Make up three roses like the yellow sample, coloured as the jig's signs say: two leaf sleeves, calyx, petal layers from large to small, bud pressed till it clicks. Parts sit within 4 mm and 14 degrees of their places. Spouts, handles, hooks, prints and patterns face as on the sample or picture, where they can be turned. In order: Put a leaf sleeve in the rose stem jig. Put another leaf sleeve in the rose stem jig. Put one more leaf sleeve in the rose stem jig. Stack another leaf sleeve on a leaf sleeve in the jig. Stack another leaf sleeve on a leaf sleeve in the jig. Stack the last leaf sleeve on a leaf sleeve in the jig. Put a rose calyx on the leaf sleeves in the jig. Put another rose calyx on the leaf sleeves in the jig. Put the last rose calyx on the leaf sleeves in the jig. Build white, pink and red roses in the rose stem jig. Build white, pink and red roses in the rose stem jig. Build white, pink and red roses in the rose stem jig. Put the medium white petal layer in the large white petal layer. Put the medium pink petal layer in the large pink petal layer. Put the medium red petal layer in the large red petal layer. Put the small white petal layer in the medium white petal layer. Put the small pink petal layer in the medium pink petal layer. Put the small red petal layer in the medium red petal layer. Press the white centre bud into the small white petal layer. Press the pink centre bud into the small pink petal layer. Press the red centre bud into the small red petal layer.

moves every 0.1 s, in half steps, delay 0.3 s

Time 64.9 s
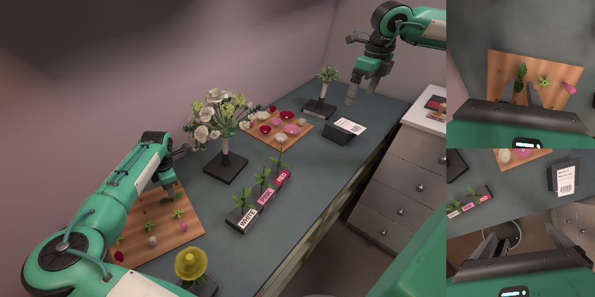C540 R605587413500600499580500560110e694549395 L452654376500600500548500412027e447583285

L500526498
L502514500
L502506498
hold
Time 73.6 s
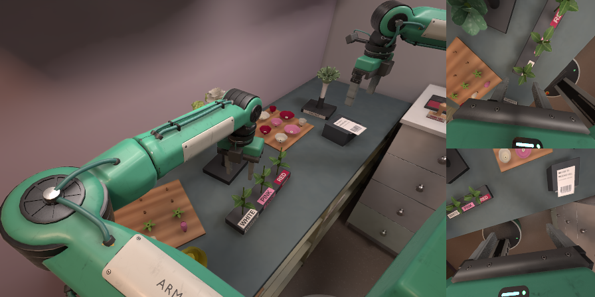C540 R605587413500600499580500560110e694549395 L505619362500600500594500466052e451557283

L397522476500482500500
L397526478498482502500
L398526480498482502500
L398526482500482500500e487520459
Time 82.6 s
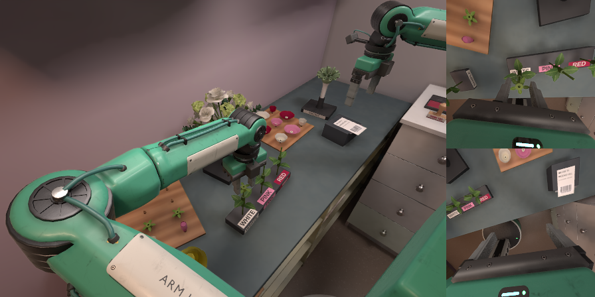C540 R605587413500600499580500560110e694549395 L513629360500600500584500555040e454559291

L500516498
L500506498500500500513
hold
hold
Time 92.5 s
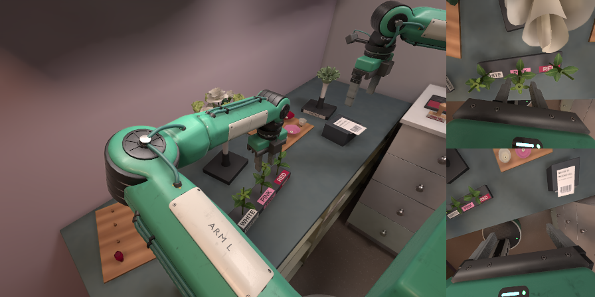C540 R605587413500600499580500560110e694549395 L530629382500600500584500555040e471557313

L500528498
L500516498
L499506496502500500512
hold
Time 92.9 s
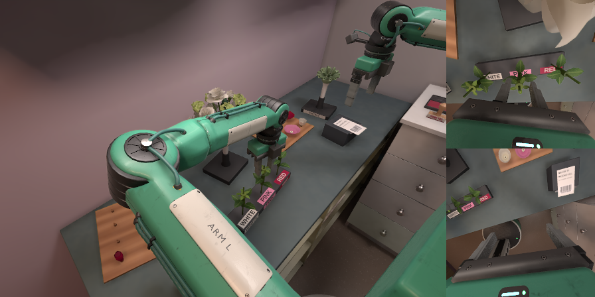C540 R605587413500600499580500560110e694549395 L530634382500600500584501555040e471561314

hold
hold
L502494498
L502474498e504482497
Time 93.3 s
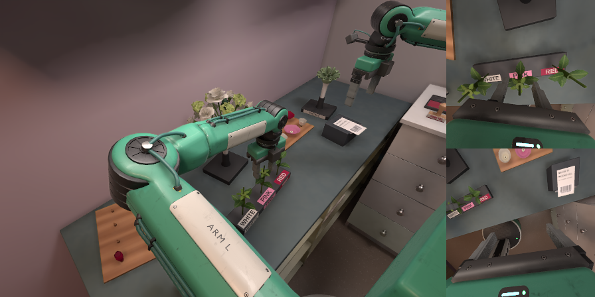C540 R605587413500600499580500560110e694549395 L530636382500600500584500555052e470561314

L499450496
L494430489
L486422476
L464434453500506500500
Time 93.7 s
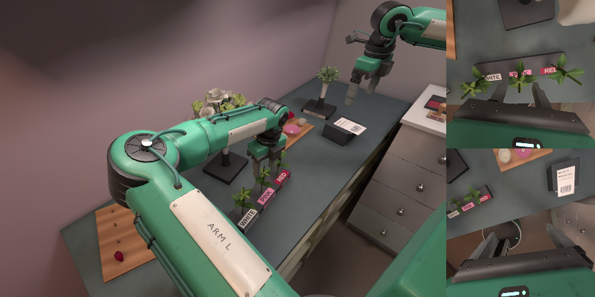C540 R605587413500600499580500560110e694549395 L530631382500600500584500555052e471558313

L441456436500512500500e451480433
L421478436500514500500e443494424
L410494445500514500500e445506424
L402508459500514500500
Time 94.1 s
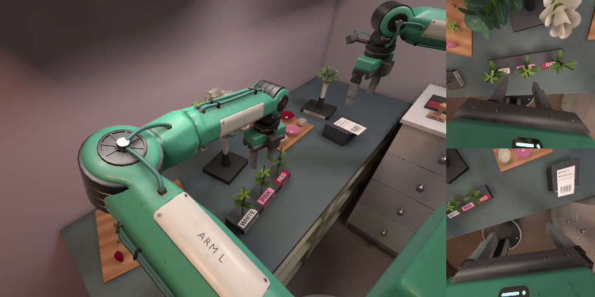C540 R605587413500600499580500560110e694549395 L523618374500600501586500551052e464552302

L398514472498514500500
L398522482498514500500
L399530490500512500500
L400536496500512500500e476530463
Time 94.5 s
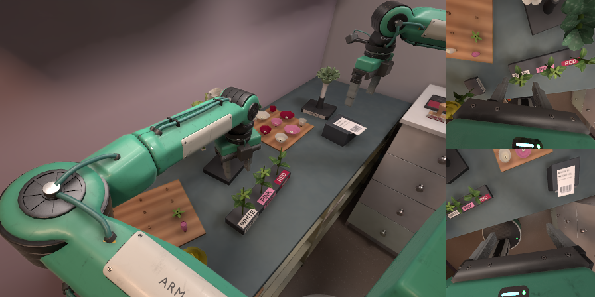C540 R605587413500600499580500560110e694549395 L503619364500600501591500542052e453555286

L402542497500514500500e481528471
L407548501502514502500
L411556500502514502500
L421568498500514500500
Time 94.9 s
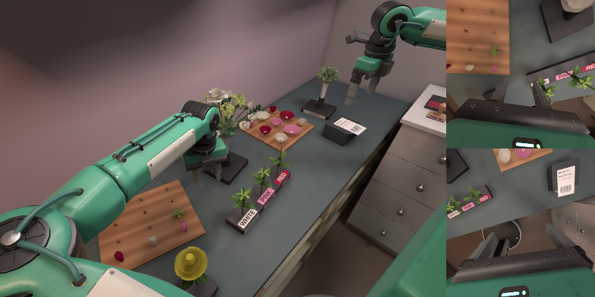C540 R605587413500600499580500560110e694549395 L481627363501600500595499532052e447562277

L431576497500512500500
L449578496502512502500e493536497
L467572493502510502500
L483556495
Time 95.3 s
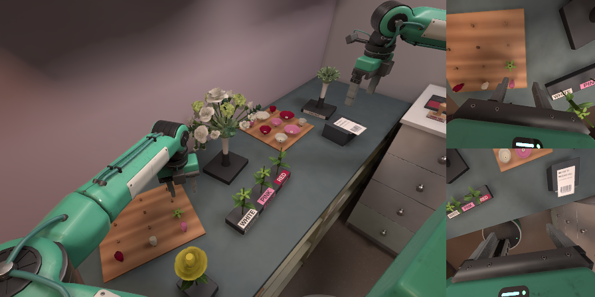C540 R605587413500600499580500560110e694549395 L464641363501600500597499523052e444571273

L495538497
L500518498500500500500
hold
hold
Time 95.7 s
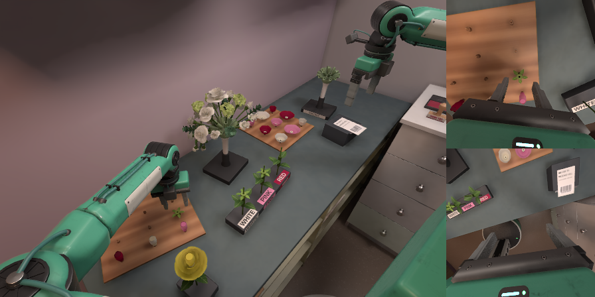C540 R605587413500600500580500560110e694549395 L459654362501600501598499518052e443577273

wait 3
L502498500
hold
L502498500
hold
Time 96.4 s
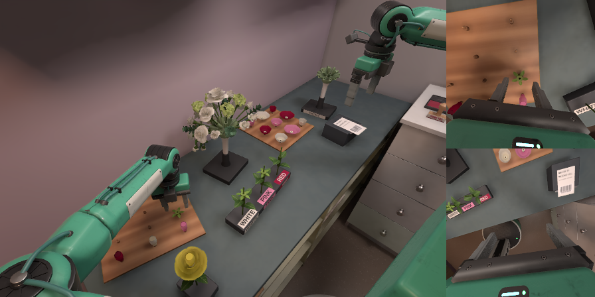C540 R605587413500600499580500560110e694549395 L459655362501600500598499518052e443577273

hold
L498516498
L498536498498500502500
L498542498
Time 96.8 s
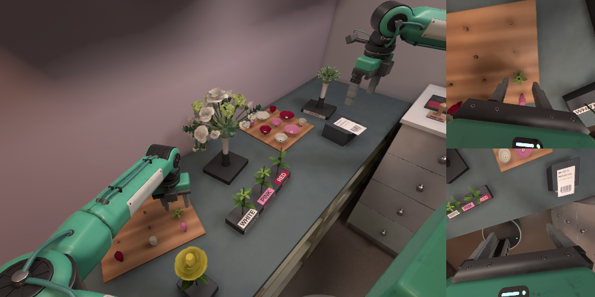C540 R605587413500600499580500560110e694549395 L460655362501600500598499518052e443577273

L500534498
L500518498
L502506498
hold
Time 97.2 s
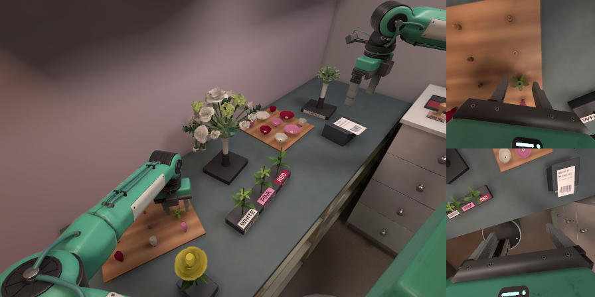C540 R605587413500600499580500560110e694549395 L459662362500600499598500518052e443581275

hold
L500498500502500500485
hold
L500498498500500500500
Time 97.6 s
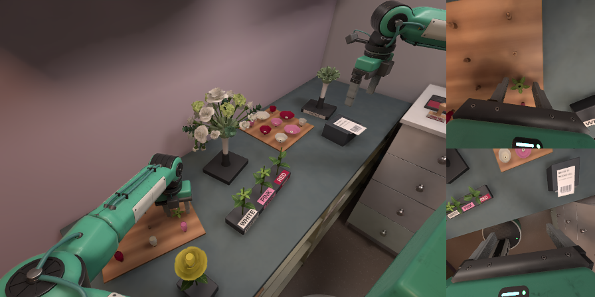C540 R605587413500600499580500560110e694549395 L459663362500600500598500518052e443582275

hold
L500496498500500500495
L500480498e503484504
L502458498e502474502
L508432497
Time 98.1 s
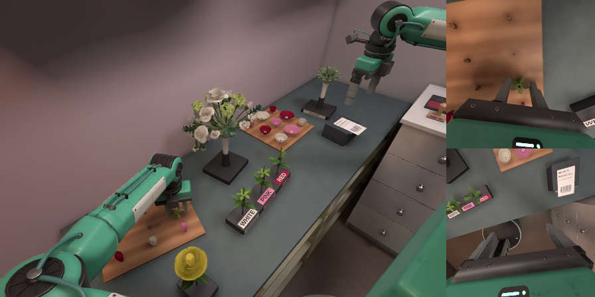C540 R605587413500600499580500560110e694549395 L459663363500600500598500518041e443582275

L513416494500498500500
L529408491500494500500
L547406491500490500500
L565414492498488500500e509454509
